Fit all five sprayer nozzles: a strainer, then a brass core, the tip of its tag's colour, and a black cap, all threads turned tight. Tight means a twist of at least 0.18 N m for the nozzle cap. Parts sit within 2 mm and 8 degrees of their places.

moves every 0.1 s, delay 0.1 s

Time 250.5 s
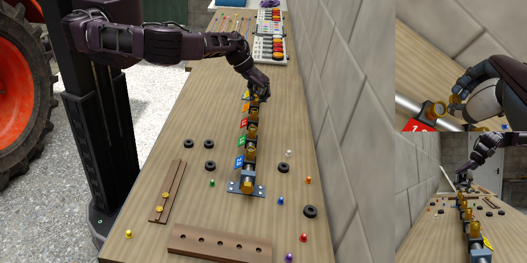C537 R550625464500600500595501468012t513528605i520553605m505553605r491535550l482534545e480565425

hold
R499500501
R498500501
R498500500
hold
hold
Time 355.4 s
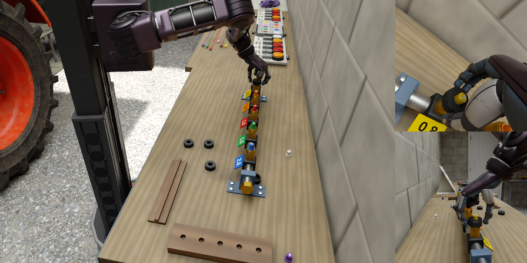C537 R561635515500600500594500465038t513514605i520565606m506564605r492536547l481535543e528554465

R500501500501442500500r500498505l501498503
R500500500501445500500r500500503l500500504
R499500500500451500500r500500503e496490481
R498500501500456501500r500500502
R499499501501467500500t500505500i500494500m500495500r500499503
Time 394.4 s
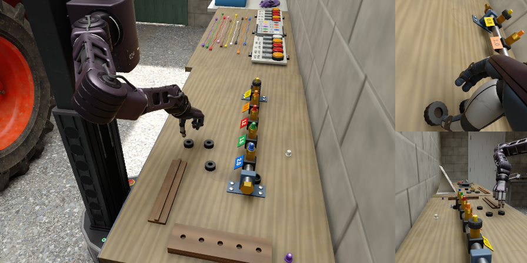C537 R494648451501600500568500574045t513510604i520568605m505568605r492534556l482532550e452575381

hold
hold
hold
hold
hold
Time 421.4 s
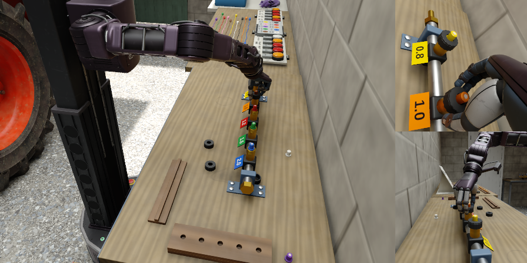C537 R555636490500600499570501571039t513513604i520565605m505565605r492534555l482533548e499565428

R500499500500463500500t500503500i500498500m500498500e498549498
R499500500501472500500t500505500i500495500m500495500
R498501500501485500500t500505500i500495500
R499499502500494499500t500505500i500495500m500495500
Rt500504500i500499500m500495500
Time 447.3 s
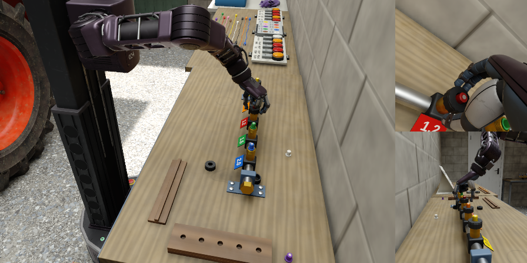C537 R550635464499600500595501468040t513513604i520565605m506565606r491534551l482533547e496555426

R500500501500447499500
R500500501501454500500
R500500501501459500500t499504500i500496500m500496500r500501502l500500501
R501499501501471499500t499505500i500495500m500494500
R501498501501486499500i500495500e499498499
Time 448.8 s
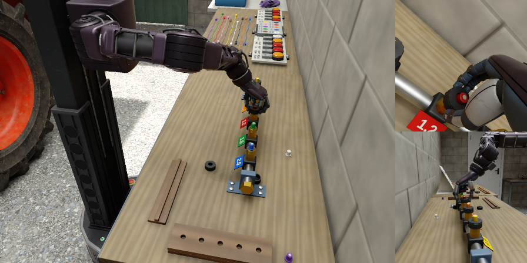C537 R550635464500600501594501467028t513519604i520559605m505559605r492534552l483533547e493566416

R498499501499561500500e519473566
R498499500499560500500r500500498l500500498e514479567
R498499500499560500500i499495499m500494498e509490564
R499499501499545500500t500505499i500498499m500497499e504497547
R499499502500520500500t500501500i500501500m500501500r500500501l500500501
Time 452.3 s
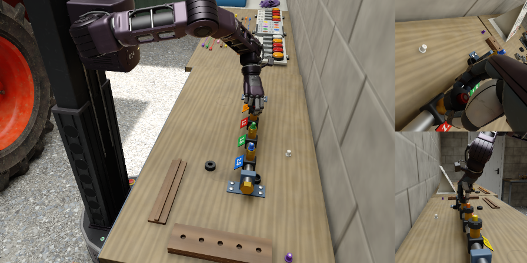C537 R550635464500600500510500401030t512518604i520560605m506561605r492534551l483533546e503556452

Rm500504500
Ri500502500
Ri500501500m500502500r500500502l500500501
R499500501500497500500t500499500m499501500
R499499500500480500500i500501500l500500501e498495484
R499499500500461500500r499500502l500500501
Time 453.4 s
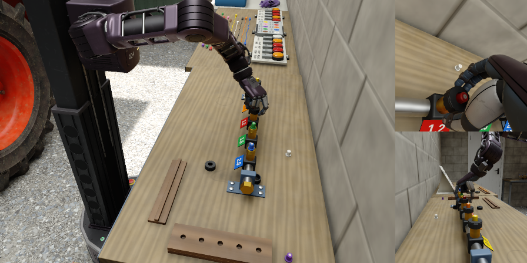C537 R550635464499600500580501441039t512514604i520565605m505566606r491534555l482533548e498554431

R499500500500447499500e481512456
R499500501500447500500
R499500501501448501500e486506475
R500499500501456500500
R500500500501465500500
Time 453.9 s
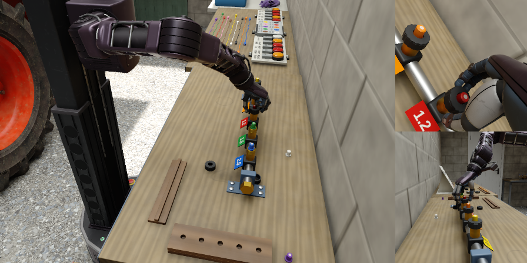C537 R549635464499600499596501527039t512514604i520565605m505566606r491534555l482533550e490558413

R501499501500471499500e499501498
R501499502500475499500t500504500i500496500m500495499
R500499500501484500500
R499500500500492500500t500504500i500496500m500495500
R499500501500496500500t500504500i500496500m500496500
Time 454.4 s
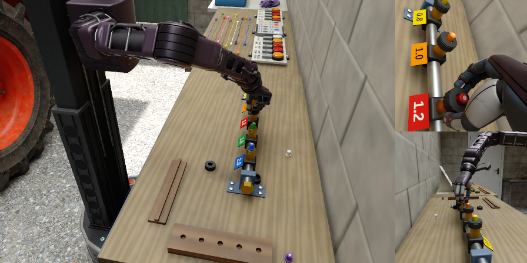C537 R550635464500600500573500568033t513516604i520562605m505562605r491534555l482533550e488561410

R499500502499501500500i500496500m500496500
R499500501499512500500t500499500i500496500m501500500e501490504
R498500501499523500500t500503500i500499500m500499500e500492502
R498500501500528500500t501508499i499498500m500496499r500500498l501500499e498506496
R499500501500535500500t501512498i499496499m499494498l501500498e499522494
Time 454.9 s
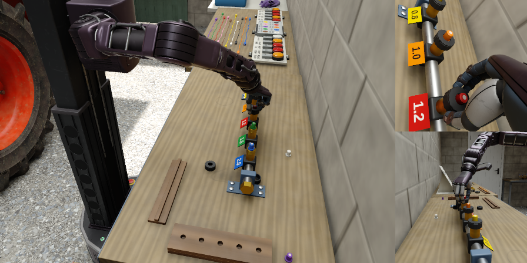C537 R550635464500600499581501559030t512517604i520559605m506561605r491534555l482533550e489559410

R500500500500545500500i499495499m500493498r500500497
R501500500500553499500t501511498i499493499m500491498l501500498
R500500500500556499500t500510498r500500498l501500498e516506524
R500500501500556500500r500500498e521493537
R499500501500556500500r500500498l500500498e523478550
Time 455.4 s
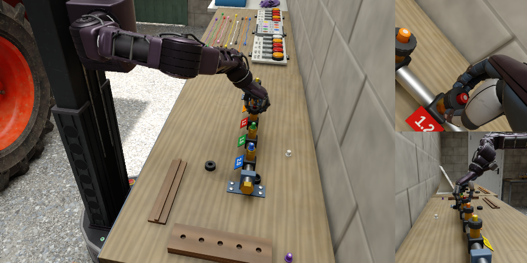C537 R550635464500600500599500487027t513519604i520559606m506560605r492534552l483533547e492567414

R498500501499555500500t499508499i499496499m499495499r500500498l500500498e521470559
R498500500499555500500t499508498m499494498r500500498e516471563
R498500500499556500500t499510498i499495499r500500498l500501498e512482562
R498500500499556500500t499511498m500493498r500501498e508494557
R498500500500543500500t500506499i500497499m500497499r500500499l500500499e505499544
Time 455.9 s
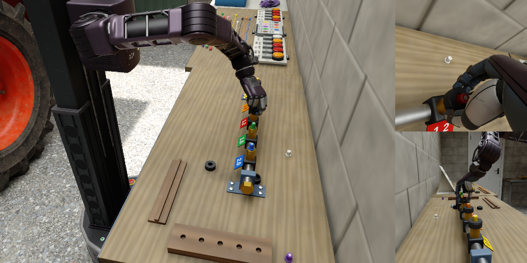C537 R550635464500600500547500412028t513519605i520558605m505559605r492533549l482533545e501556441

R498499501t500501500i500501500m500500501r500500501l500499501
R498499500500492500500t500498500i500503500m500502500e499498494
R498500500500465501500t500496500i500504500m500504500e496493473
R499500500500448501500t499494500i500506500m500506499r500500502l500500501
R499500501501441500500m500504500r500500503l500500502e490496449
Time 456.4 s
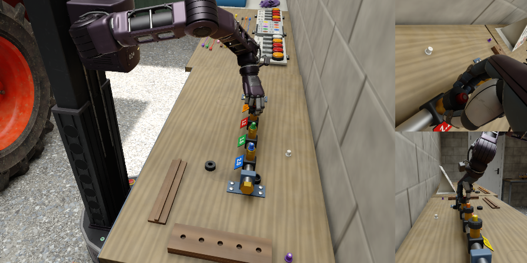C537 R550636464500600499529499404032t514516605i520561605m506561606r492534550l482533545e502554447

R499499501501440500500t499498500i500503500r500500503l501500502e487505441
R499500501501441500500r500501503l501499502e484517438
R500499501501441500500r500501503l500500501e481517444
R499499501501441500500r500500502l500500502e479515451
R499499501501445499500i500499500r500500502e481509463
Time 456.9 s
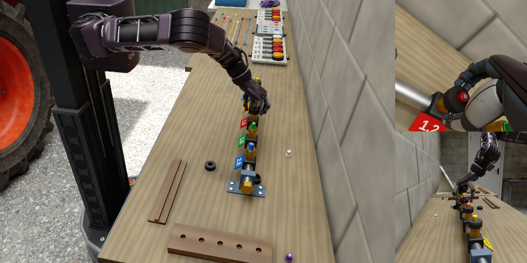C537 R550636464499600500597501474040t512513605i520566606m506566606r492534554l482532547e495557421

R499499501501452499500
R499500502501459500500l500500501
R500499502500463500500e498489501
R501498501500469499500e498503496
R502498501500471499500l500501501e495525486
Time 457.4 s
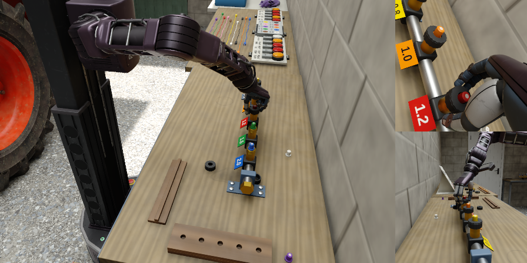C537 R549636464499600499586501551040t512513605i520565606m506566606r492534556l482532549e490556413

R500500500501473500500e494540483
R499500500501474500500t500506500i500494500m500494500e495542487
R498499501500482500500
R499499501500491499500i500494500m500494500
R499500502500496499500t500505500i500499500m500494500
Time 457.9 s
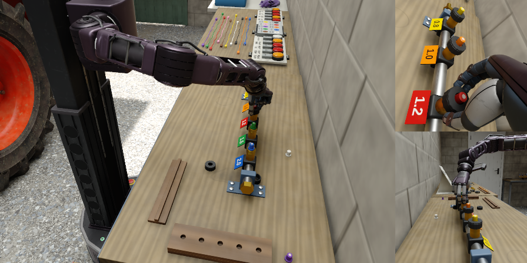C537 R550635464500600500557500582032t512517605i520561606m506561606r492534556l482533550e487570407

R499500501500500500500t500502499i499498499m500498499
R499500501499512500500t501507498i499496499m500497498r500500499l500500499e502484503
R499500501499524500500t501511498i499493499m500495498r500500497l501500498
R498499501499530500500t501509498i500495499m500496498
R498500501500531501500m499496499l501500498e501481505
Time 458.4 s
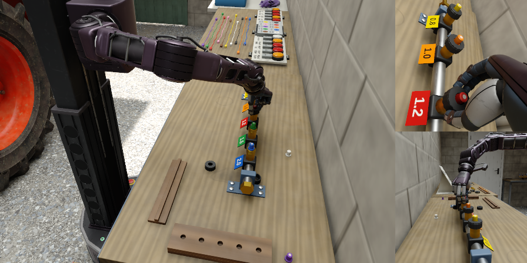C537 R550636464500600500567500575028t512518604i520559605m506559605r492534555l482533549e488565408

R498500502500534501500i499495499r500500498l500500498e499507497
R499500501500539500500t503509498i499494499m500495499r500500498l500500498
R499499500500544499500t504510498m500494498r500500498l500500498
R499499501500551499500t503511498i499493498r500500498l500500498
R500499502500557499500r500500498e517506526
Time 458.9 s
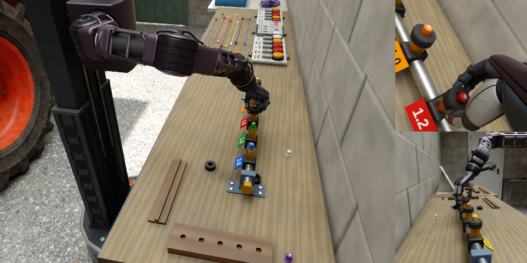C537 R550636464499600500597501523028t512519604i520560605m505560605r492534551l482533546e489565409

R499500502500561500500r500500498l500501498e523494541
R499500502499561500500i499493499r500500498e524481553
R499500501499561501500e522474563
R499499501499561501500e517476566
R499499500499562501500m500495499r499501499l500501499e512482569
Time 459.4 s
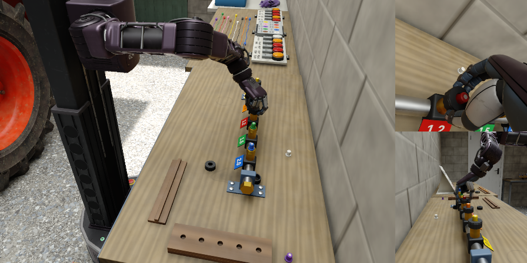C537 R550636464500600501572500431028t512519604i520559605m505559605r492534548l482534544e499561430

R499499501499554500500t501508498i499496499m500497499e506490559
R499499502499532500500t500502500i500499500m500499500r500500501l500499500
R499499501500504500500t500499500i500502500m500502500r501499501l500499501
R499500500500473500500t501496500i500504500m500503500e497493480
R499499500500453500500t501496500i500505500m500504500
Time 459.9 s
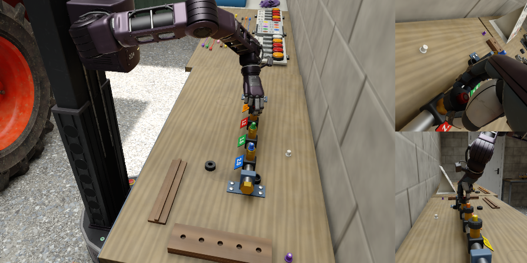C537 R550636464500600500514500401030t511518604i520560605m505560605r492534548l482534544e502556451

R498500501501443501500m500504500e491492453
R498499502501441501500e488502444
R498499502501442500500r500500502l500500501e485514439
R499499501500441499500m500501500r499500503l501498502e481519440
R499500500500442499500r499499503l501499504
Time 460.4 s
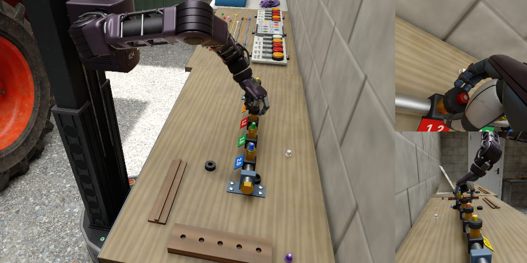C537 R550636464499600500587501450038t512514604i520565605m505564605r493534549l482534544e497555428

R499500500500444500500t501500500r499501504e481511461
R499500501501451500500r500501503
R499500501501457500500r500501503l500500502
R500500500501462500500
R501498501500467500500e499496500
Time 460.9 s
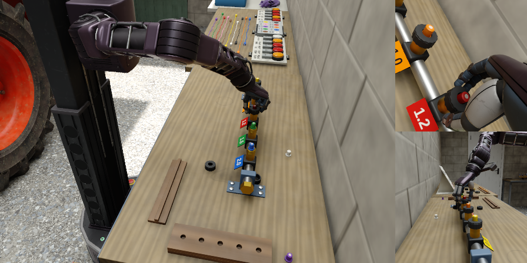C537 R549636464499600500593501537039t513514604i520565605m505565605r492534554l482533548e490558412

R502498501500471499500l500500501e496518489
R500499501500472500500e493539481
R499500500500473500500t500503500i500496500m500497500
R499500501501480500500t500505500i500495500m500495500e496533491
R499499502500489499500i500494500
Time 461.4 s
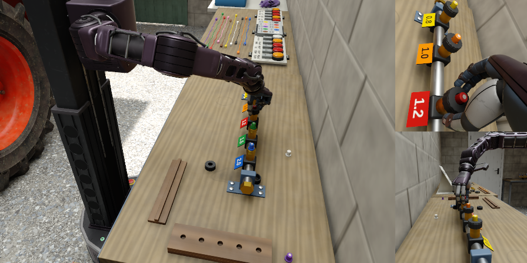C537 R550636464499600500563501578038t513514604i520564605m505564605r492534555l482533550e488567408

R499499501500495499500t500504500i500494500m500495500
R499500501500497500500t500499500i500494500m500495500
R499500501t499500500i499498500m500499500
Rt500505499i499497499m500499499
Rt500511498i499496498m500497498r500500498l500500498
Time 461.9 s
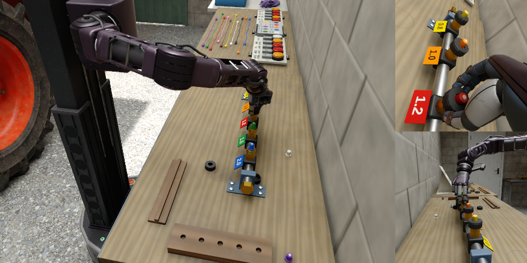C537 R550636464500600501554500584030t513516605i520558606m505559606r492534555l482533550e488572407

Rt501514497i499494498m500495498l501500498
Rt501512498r500500497
R499499501499504500500i499492499l501500498
R499499501499515500500t500511498m500494499r500500498e501480502
R499500501499524500500r500500498l500500498
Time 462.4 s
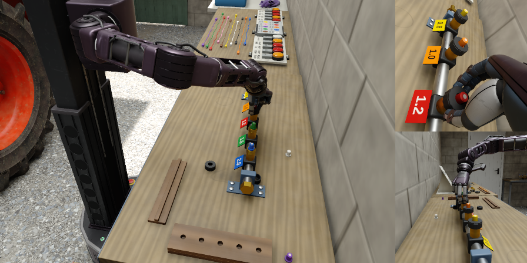C537 R550636464499600500557500582028t513519604i520559606m505560605r492534552l483533547e487571407

R499500501500529500500r500500498l500500498
R498500501500531500500e501484504
R498500501500535500500i499493498r500500498l500500498e498507496
R499500500500539500500
R500500500500544500500t504511498r500500498l500501499
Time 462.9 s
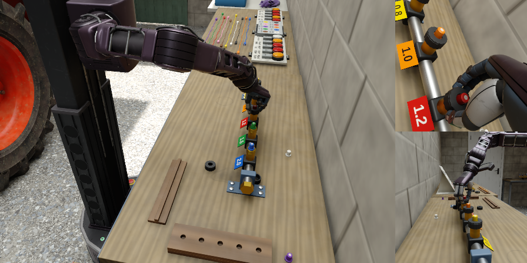C537 R550636464499600500590501543028t511519604i520558606m505560605r492534550l482533545e488562409

R500500501500552500500
R499500501500559500500e518506528
R499500501500561500500e523492542
R499500501499561500500r500501499l500501499e525476557
R499500501499561500500e522473564
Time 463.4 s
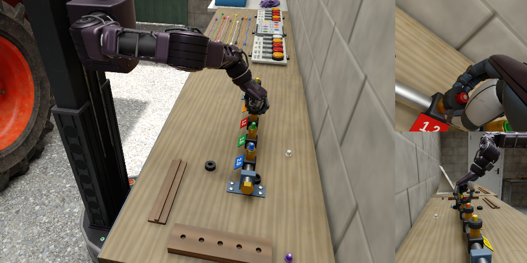C537 R550636464500600501589501454028t513519604i520558605m506559605r492534548l482534544e495566418

R499500501499561500500e516477566
R498500500499561501500e511485566
R499500501499552500500t500507499i499496499m500497499e506491558
R499499502500528500500t499502500i500499500m500499500
R499500501500499500500t500498500i500502500m500502500
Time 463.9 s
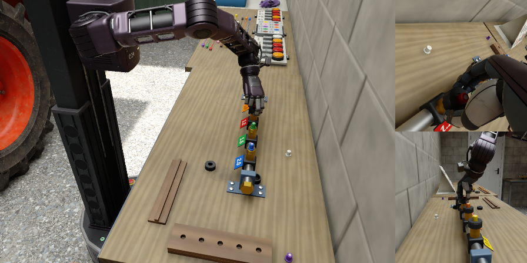C537 R550636464500600500513500401028t512518605i520558605m506559605r492535548l482535543e502556449

R498500500500470500500t501496500i500504500m500503500e497493478
R499499500500451500500t501495500i500506500m500506500r500500501l500500501
R499499501501443500500t500496500m500505500l501498502e491494452
R499500501501442500500t500498500r500499505l500499504e488504444
R498500501501441500500r500499504l500499503e484514438
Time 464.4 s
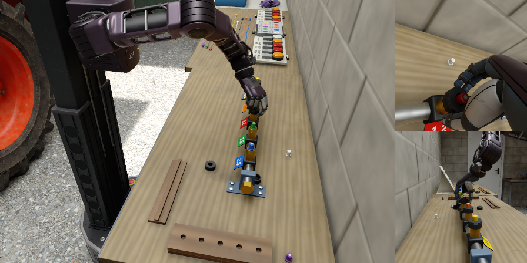C537 R550636464499600500569500428040t513513605i520565606m506565605r492535549l482533544e500553440

R499499501500441500500t500501500e481517442
R499499501500442499500r500500502l500500501
R500499501501445499500l500500501e480511460
R499500501501451500500r500500502l500500501
R499500500501458500500r500500502l501500503
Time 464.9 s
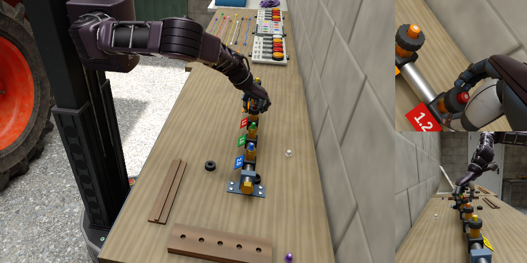C537 R550636464500600500598500518039t513514605i520565606m506566605r492534553l482533547e491558415

R500499501500463500500
R501498501500468499500e499498499
R502498502500472499500
R500500500500473500500e493538481
R499500500500473500500t499504500i500496500m500496500e494545484
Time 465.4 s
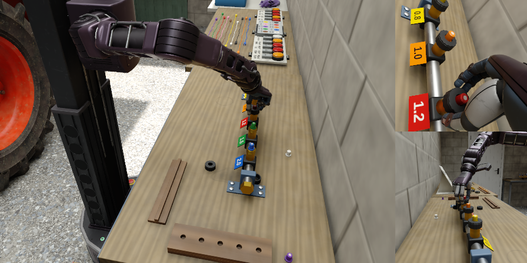C537 R550636464500600500573500568039t513514605i520565606m506566605r492534555l483533550e489558411

R498500500501480500500t499505500i500494500m500495500
R499500501500489500500t500505500m500495500
R499500502500495500500t500505500i500494500m500495500
Rt500505500i499499500m500495500
R499499501500508499500t500501500i499498500m500499500
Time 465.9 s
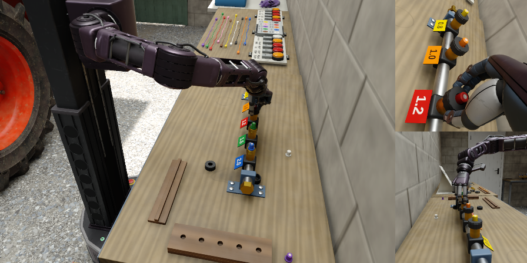C537 R550636464500600500554500584030t512518605i521560606m505560606r492534555l483533550e488571408

R499500501499520500500t501506499i499497499m500498499l500500499e502474504
R499500501499528500500t501510497i499493498m500496498r500500498l500500498
R498500501499530500500t502513497i499492498m499494498e503471509
R498500502500532500500r500500497l500500498e499498499
R499499501501537500500l500500498e498517494
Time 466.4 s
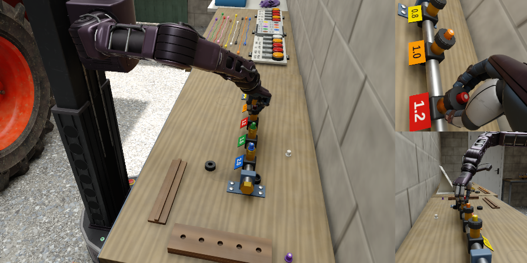C537 R550636464500600499581501558028t511519604i520559605m505560605r492534553l482533548e489561410

R500499500501541500500m500494498r500500498
R500499501500548500500r499500498l500500498
R500499502499555500500e515507522
R499499501500559499500r500500498l500501498e521499535
R499499501499561500500e524483549
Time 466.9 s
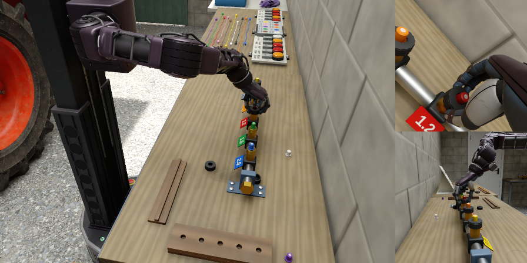C537 R550636464499600500599501483027t512519605i520559605m505559605r491534550l482533546e491567413

R499500501499561500500r500501498l500501498e523473560
R499500501499561500500e519473566
R499499500499562500500e514481567
R499499500499560500500t501510498i499494499m500496499r500501499e508488564
R499499501500540500500t500504499i500498499m500499499e504494545
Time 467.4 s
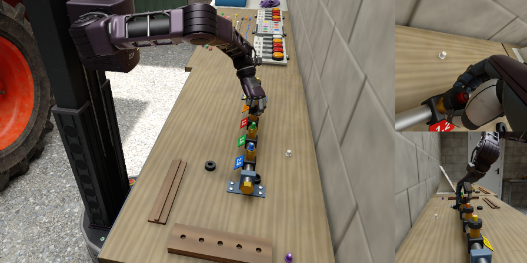C537 R550636464499600500535500406028t513519605i520559605m505559605r492534548l482534544e502558441

R499499501500515500500t499500500i500501500m500501500r500500501
R499499500500483500500t501497500i500503500m500503500r500499501e498495488
R499499500500459500500t501495500i500505500m500504500e495491468
R499499501501445500500t501495500i500505500m500505500r500500502l500500502e492489457
R498500501501441500500r500500503l500499503e489499446
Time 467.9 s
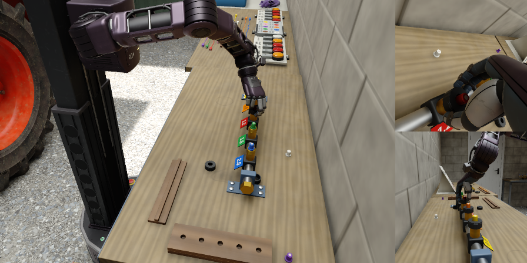C537 R550636464500600500544500410035t513515605i520563605m505563605r492534549l482535544e502554446

R498500502500441500500t500499500l500499502e486507442
R499500501500441500500l501498503e482518438
R499499501501442500500r500500502
R499499500501442500500l501499502e479513454
R499500501501447500500r500500502
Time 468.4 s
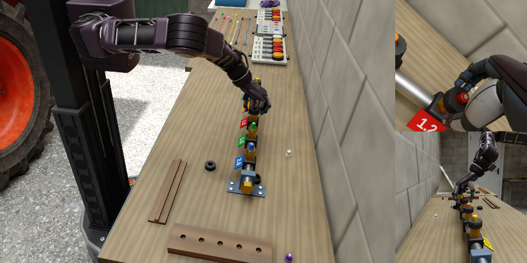C537 R550636464499600500599501490040t513513605i520565605m505565605r492534552l482532548e494558420

R499500501501454499500r500500502l500500501
R499500501501460500500l500500501
R500499501500465500500r500500502e499490502
R502498501500470499500l500500501e498510494
R501499501500473499500e494532483
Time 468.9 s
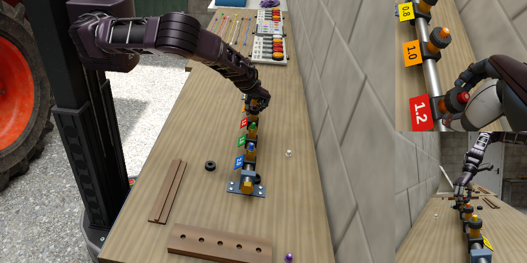C537 R550636464499600499581501559040t513513605i520565605m505565605r492534555l482532549e490556413

R499500500500473500500e493544482
R498500500500477500500t500505500i500495500m500495500
R499500501500485500500l500501500
R499499502500493499500t500505500i500495500
R499499502500497499500t500505500i500495500m500496500
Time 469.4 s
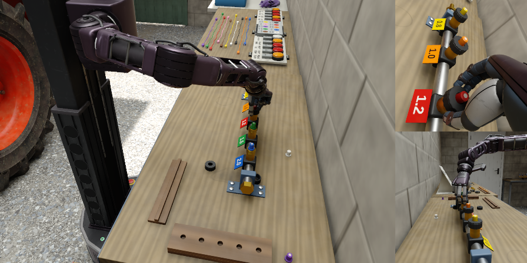C537 R550636464500600500555500583032t513517605i520561605m505561605r492534556l482533550e488570408

R499499501500503500500t500499500i500495500m500496500
R499500501500515500500t500499500i500499500m500495500e501483502
R499500501499525500500t500505499i499498499m500499499
R498500500500529500500t501511498i499497499m500498499r500500498l500500499e503467509
R498500501500531501500t501514497i499494499m500495498l501500498e501486504
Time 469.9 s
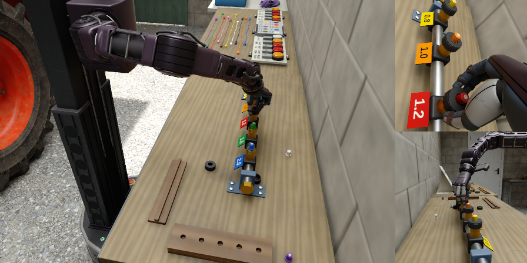C537 R550636464500600499572500570030t512517605i520559605m505560605r492534556l482533550e488565408

R498500501500536501500r500500497e500510498
R500499501500540500500t502509498l501500498
R500499500500545499500t503510498i499493498m500493498r500500498l500500498
R500499501500552499500t502510498r500500498l500500498
R500499501500558499500t501509498r500500498l500500498e519504530
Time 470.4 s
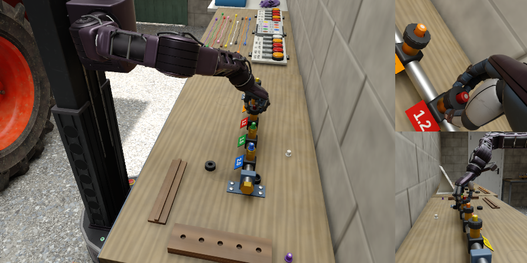C537 R550636464499600500599501511028t513520604i520559605m505560605r492534552l483533547e489566410

R499500501500561500500t500510498r500500498e524488545
R499500501499561500500i499494499r500500498l500500498e524476556
R499499501499561501500t500510498i499495499m500495499r500500498e521473564
R499499500499561500500t500509498m500496499r500500498l500501498e515479564
R498500500499561500500t501510498m500495499r499501498e510485566
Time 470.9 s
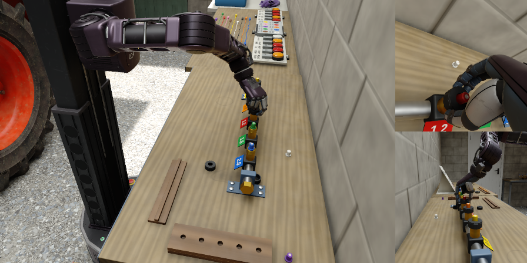C537 R550636464499600501560501420028t513519604i520559605m505560605r492534549l482533544e500560432

R499499501499549500500t500506499i499497499m500497499r500500499e505492555
Rt500501500i500500501m499500500r500500501l500499501
R498499501500506500500t500498500i500502500m500502500l500499501
Rt501496500i500504500m500504500
Rt501496500i500505500m500504500
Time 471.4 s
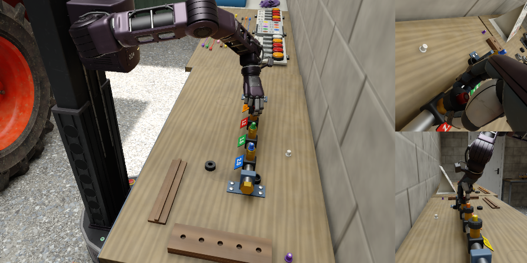C537 R550636464500600500511500401031t512517604i520560605m505561605r492534549l482533544e503556452

R499499501500499500500
Rr500500502l500500502
R500500501500497500500m500501500l500500503
R499500500500480500500r500501504l501499503e498496483
R499499500500459500500r500500503l501499502
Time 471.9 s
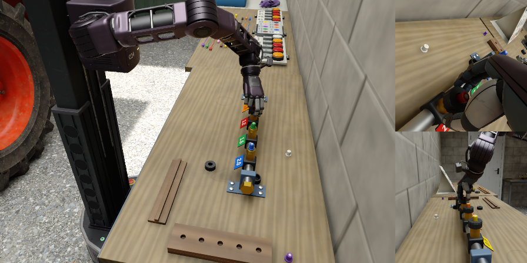C537 R550636464500600500515500401039t513514604i520564606m505565605r492534551l482533546e503556452

R498499500501444500500r500500504l501499502e492488457
R498500501501441500500r499500502e489502444
R499500502501442500500r499500502l500500501e486516437
R500499501501442499500e482517440
R500499500501442499500r500500501l500501501e479514447
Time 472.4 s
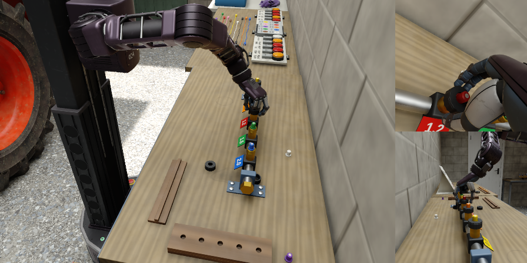C537 R550636464499600500589501454039t513514604i520564606m505565605r491534555l482532549e498555430

R499500501500442500500
R499500500500449500500e484508470
R499500501500455500500
R499501501501460500500
R501499501501465500500e499492501
